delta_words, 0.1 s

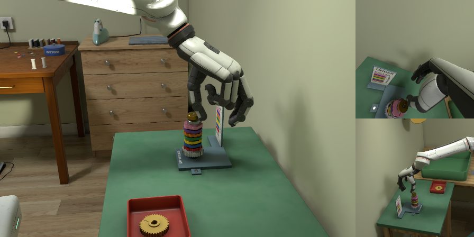R 91 317 776, 0 100 0, 98 0 -22, 52, tips 22 34 175, 34 107 178, 9 107 178, -14 57 94, -31 55 85. Base. Camera 454, 0 39 92, 100 1 0

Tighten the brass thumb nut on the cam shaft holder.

R left 20 down 1 near 3 tipaway 0 open 5t496495501i501500500m500500500r500500500l501501500
